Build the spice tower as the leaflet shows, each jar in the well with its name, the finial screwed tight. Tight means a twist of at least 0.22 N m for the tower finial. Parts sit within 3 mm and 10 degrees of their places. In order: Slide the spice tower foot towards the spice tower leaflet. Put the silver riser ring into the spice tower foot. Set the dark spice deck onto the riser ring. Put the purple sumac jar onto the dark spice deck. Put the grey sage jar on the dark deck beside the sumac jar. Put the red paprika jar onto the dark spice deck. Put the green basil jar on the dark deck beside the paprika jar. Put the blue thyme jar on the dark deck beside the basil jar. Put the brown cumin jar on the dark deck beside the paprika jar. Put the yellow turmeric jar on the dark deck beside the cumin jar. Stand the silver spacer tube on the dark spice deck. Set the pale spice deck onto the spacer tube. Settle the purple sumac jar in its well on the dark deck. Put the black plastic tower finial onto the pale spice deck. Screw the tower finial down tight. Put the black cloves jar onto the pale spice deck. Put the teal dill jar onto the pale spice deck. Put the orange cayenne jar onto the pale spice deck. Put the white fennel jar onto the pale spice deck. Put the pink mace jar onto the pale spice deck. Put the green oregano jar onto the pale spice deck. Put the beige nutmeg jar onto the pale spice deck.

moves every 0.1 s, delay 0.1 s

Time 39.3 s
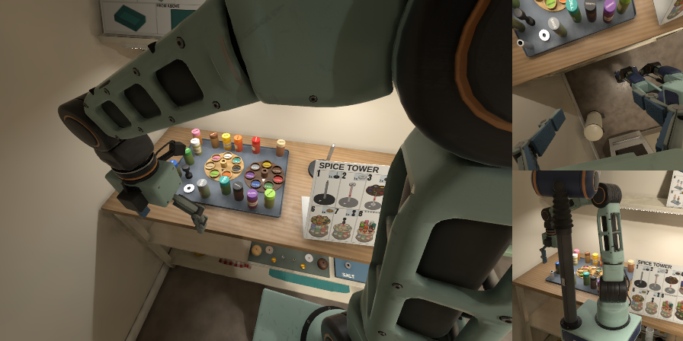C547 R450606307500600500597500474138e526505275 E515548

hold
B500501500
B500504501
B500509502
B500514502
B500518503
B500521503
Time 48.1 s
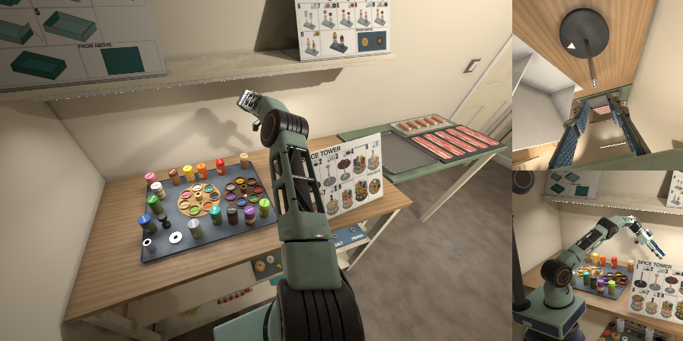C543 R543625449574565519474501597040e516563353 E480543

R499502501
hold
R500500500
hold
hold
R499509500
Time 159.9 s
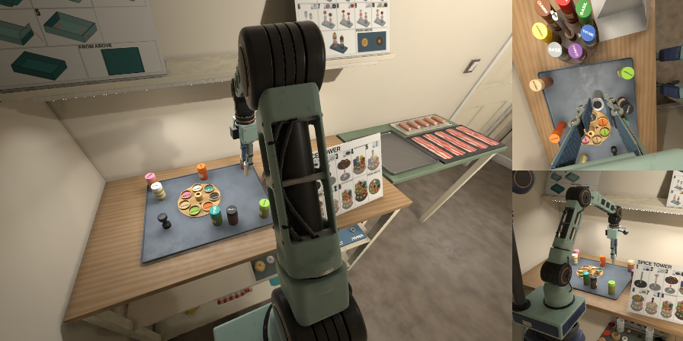C543 R493623398500600500542500409027e506519318 E480543

R540487529
R541488529
R542488530
R542488530
R539489528
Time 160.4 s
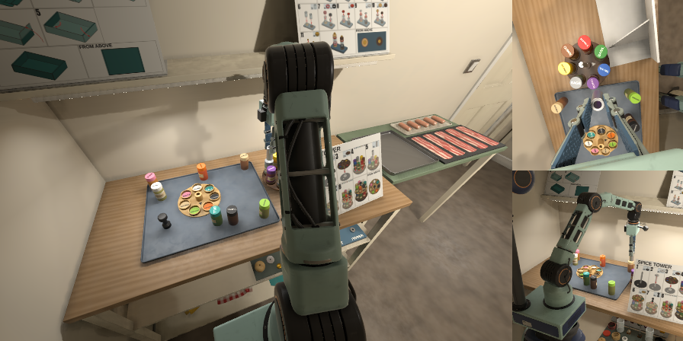C543 R516616414500600500543500409027e514525328 E480543

R537491527
R532493523
R527496519
R518500513
R508505506
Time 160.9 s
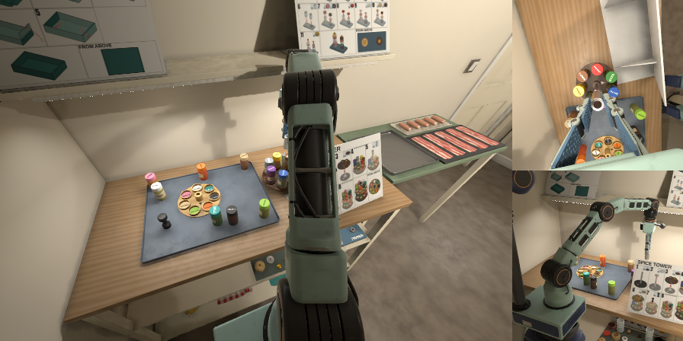C543 R533612427500600500542500409027e523537339 E480543

R502506502
hold
hold
R500500500
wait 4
R495504498
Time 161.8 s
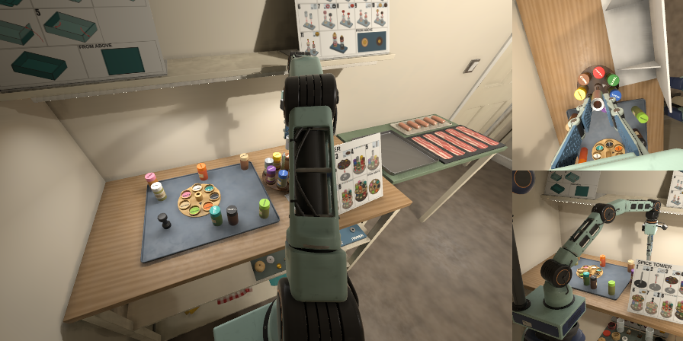C543 R535614428500600500542500409027e524539341 E480543

R490509497500500501500
R490513497
R494514498
R498513500
R499511500
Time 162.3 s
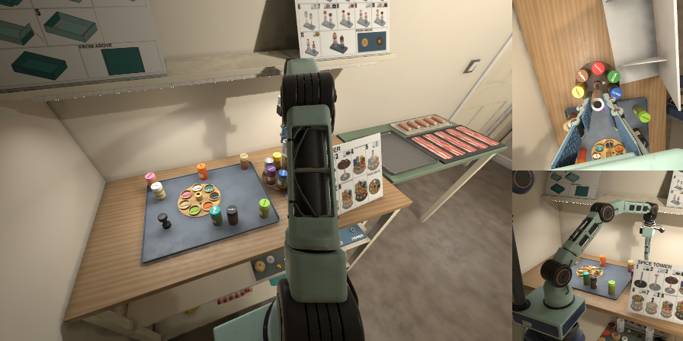C543 R531619427500600500542500409027e522538340 E480543

R500510500
R500508500
R500507500
R500506500
R500503500
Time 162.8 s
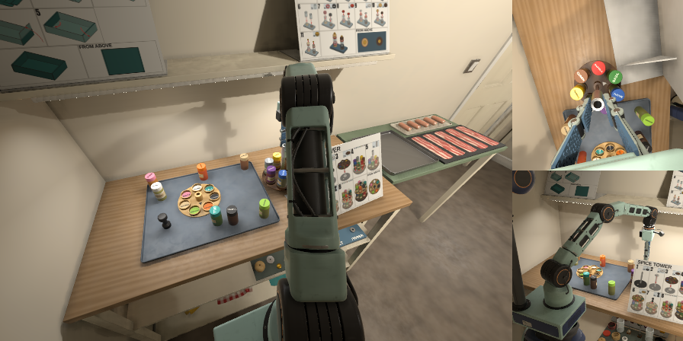C543 R531624427499600500542500409027e522539341 E480543

hold
hold
R500508500
R500517500
R500526500
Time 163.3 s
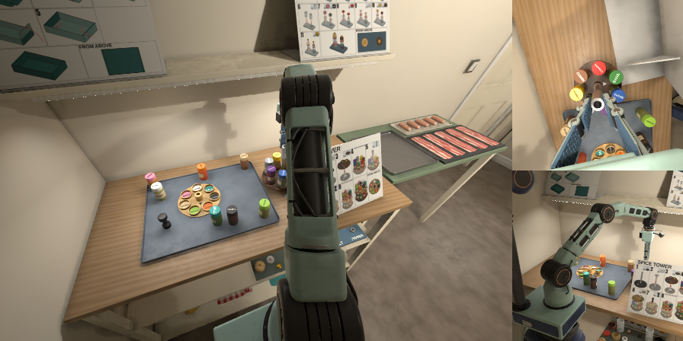C543 R531626427499600500542500409027e522540341 E480543

R500530500
R500531500
R500528500
R500523500
R500516500
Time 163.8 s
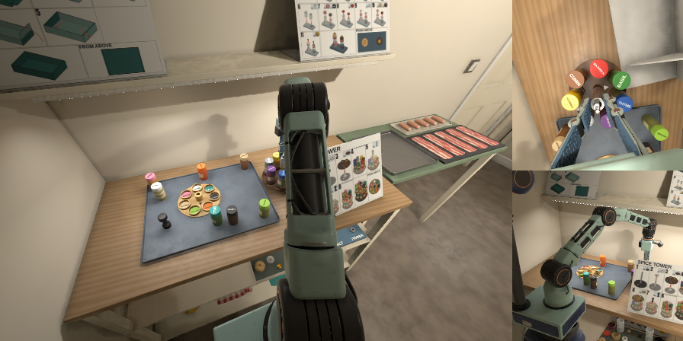C543 R531642427499600500542500409027e522544344 E480543

R500511499
R500508500
R500504500
hold
hold
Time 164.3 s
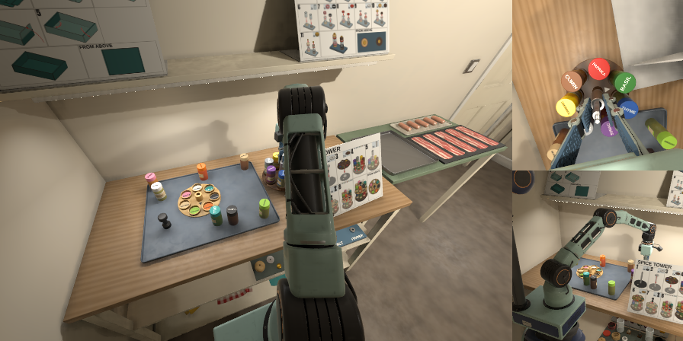C543 R531647427499600500542501409027e522546346 E480543

R500500501
hold
hold
hold
R500501500500500500520
hold
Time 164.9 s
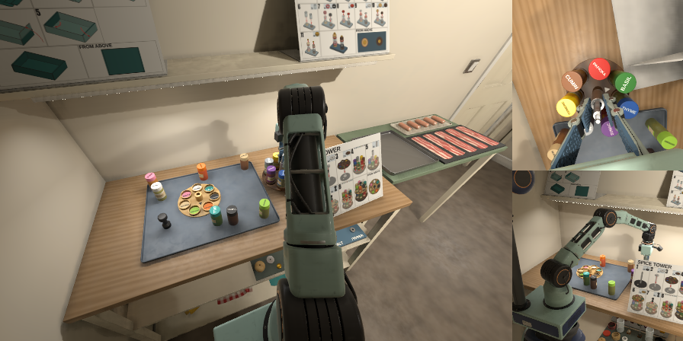C543 R531647427499600500542500409027e522546346 E480543

hold
hold
R500499500
R498493499
R495485498
